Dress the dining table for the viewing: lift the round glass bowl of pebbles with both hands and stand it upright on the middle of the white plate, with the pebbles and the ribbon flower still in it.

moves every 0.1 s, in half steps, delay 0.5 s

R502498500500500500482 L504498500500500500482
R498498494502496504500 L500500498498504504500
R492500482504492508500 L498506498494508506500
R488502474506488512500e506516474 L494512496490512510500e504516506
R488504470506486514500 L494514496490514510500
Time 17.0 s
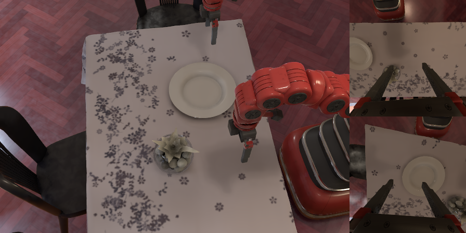C559 R525805519500600500519500402080e573733533 L539779389500600500519500402080e587717393

R488504472506486514500 L496514498490514510500
R480496464506480516500e506546458 L496512498490514510500e510518504
R474490464508478516500e505574438 L496512498490512508500e510522504
R484498468506484514500e509602416 L494512500490512508500
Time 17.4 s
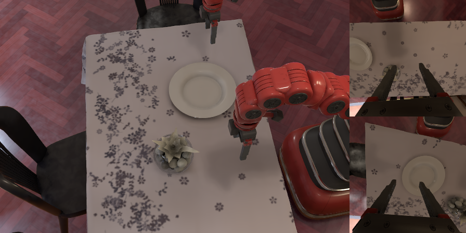C559 R524805518498600501522502403062e573733531 L538779388498600498516498401062e588719393

R488508472506488516500e519612388 L492518498488518512500
R494518468508484518500e529606368 L486524496482524518500
R496518464510480520500e533586368 L486524496480528520500
R496516464512480520500e533562390 L486522498482526520500
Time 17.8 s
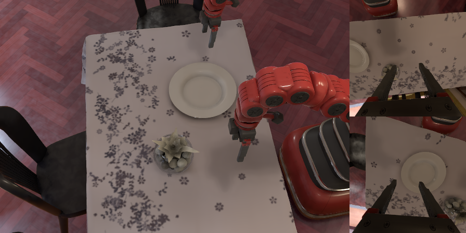C559 R521805512490599504532507405062e575738526 L537782388493599493509493401062e590722394

R496512470512482518500e531544414 L486516502484526516500e522540516
R494508474512482516500e527534430 L484514502486522514500e512568532
R490504474510482518500e525530438 L480510504486522516500e499596560
R490506472510480518500e527530440 L486516500486518516500e493614586
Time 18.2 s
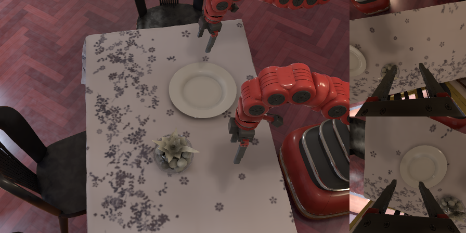C559 R518806507479598505539513409062e579754509 L535785387485598486500486401062e594727396

R490506470510480518500e530530444 L492520496486518516500e495608598
R488504468512478520500e532532444 L500528494484518514500e499596598
R486508464514474524500e539540438 L498534494480522516500e505588598
R486510458514470530500e547548434 L490536496476528518500e511584596
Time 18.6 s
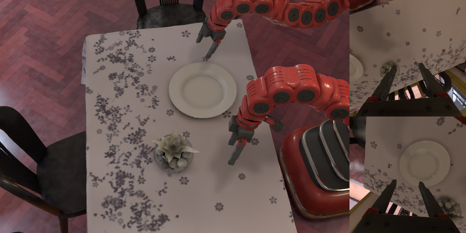C559 R517808502470595508546522414062e583760497 L532788388475595481488477403062e597735399

R484510454516466532500e553554436 L486538496472532522500e515580592
R484512452516464534500e555558443 L484538496470534522500e521580584
R482510452518464534500e552562452 L482536498470536524500e525580574
R484512450518462536500e552566460 L480534498470536526500e525578558
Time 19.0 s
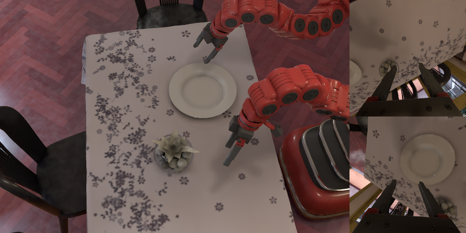C559 R514809497460591509553531421062e588764488 L530791387464590477480469407062e597750414

R482512452518464536500e550570472 L480536500470538526500e530578546
R484510448518462536500e546568480 L480534498470536526500e532578534
R484510448516464536500e546562486 L478530500470536528500e532580522
R484510446516464536500e544556492 L480530502470536526500e532586510
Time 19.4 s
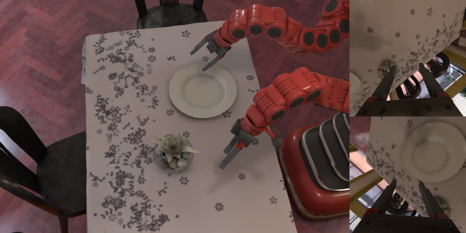C559 R512811490444582506560546435062e596772479 L527796386450582473470454416062e600762426

R484512446516464534500e540552496 L480530504470536526500e534584500
R484510446516464534500 L480530504470536528500
R483508444516462536500 L480532506472538528500
R485508442516462536500 L480530504472538528500
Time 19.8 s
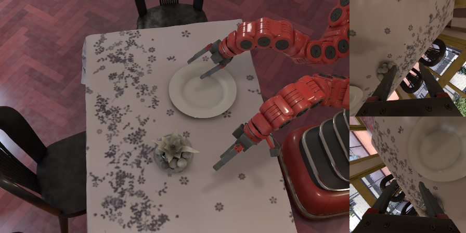C559 R509813482429571500562562451062e604782475 L523802386434571474461439431062e605773432

R487510442516462534500 L482530504472536526500
R487508440516464536500 L480528506472536526500
R485506440516464536500 L482530506472536526500
R487508440516464536500 L482530506472538528500
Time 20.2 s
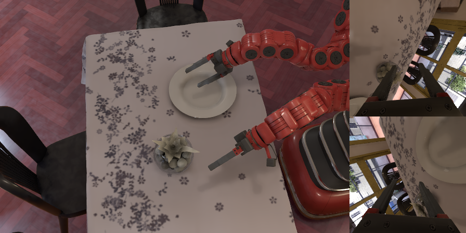C559 R506815474419557491557576469062e610789474 L520807387421557478459424450062e610785432

R487508440516462534500 L484528506472538528500
R489510440514462532500 L486530506474536526500
R490508448512468528500 L488528508478532522500
R492506462510476522500 L492518502482524518500
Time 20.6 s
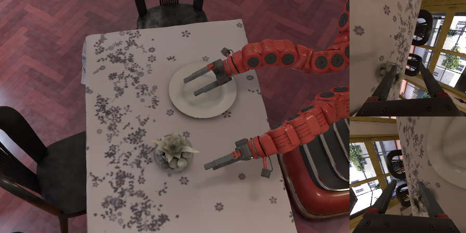C559 R503817464413543478547587486062e612796476 L516812388411544487462413469062e615795428

R496500476506484516500 L496510502490516512500
R498498488
hold
hold
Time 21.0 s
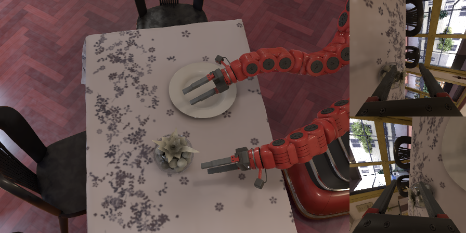C559 R501818455412531465533595501062e611805482 L514817389405531499470405489062e619805419

hold
hold
hold
hold
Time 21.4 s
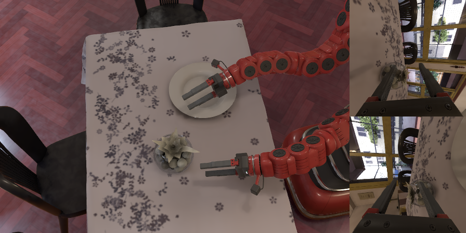C559 R500819452412526460526596506062e610808485 L513819389404526504474404495062e620807414

R504496502 L502496502
L504494502
hold
R502496500
R502496500
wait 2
R502498500 L502498500
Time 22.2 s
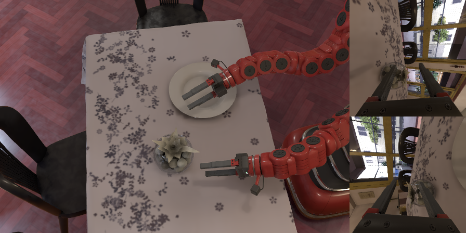C559 R501819453412526459526596506062e610808485 L513819389404526505474404495062e620807414

R502508500e498504496 L502508500e498508500
R502526500e498522496 L500524500e498524500
R502546502e498542498 L500546502e498544500
R502562502e498558502 L500562502e500560498
R500568502e498566504 L502570502e500566498
R500566502e498566504 L502568502e500566498
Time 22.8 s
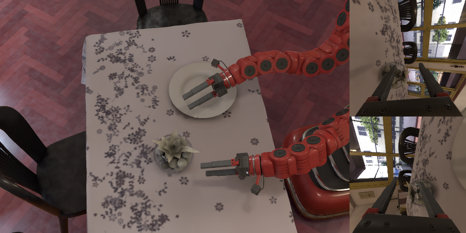C559 R501819452412526459526596506062e610808485 L513819389404526505474404495062e620807414

R502558502e496564502 L502560502e498562498
R502544502e496554498 L502546502e496556500
Re496536498
R502512500
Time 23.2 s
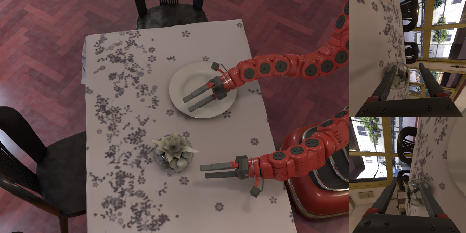C559 R501826452412526459526596506062e610816485 L513826389404526504474404495062e620815414

hold
hold
hold
hold
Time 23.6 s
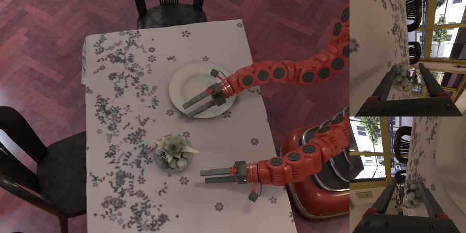C559 R501835452412526459526596506062e610824485 L513835389404526505474404495062e620824415

hold
R484506486 L482506504
R464514470 L460514508
R436526447 L430528515
